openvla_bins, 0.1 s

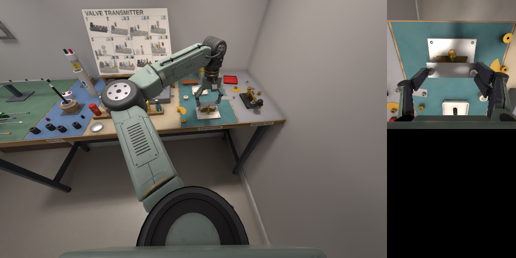R 75 -139 664, 0 64 77, -99 8 -7, 99. Base. Camera 483, 0 -64 -76

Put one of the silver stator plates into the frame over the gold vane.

128 129 129 128 128 128 181 128 128 128
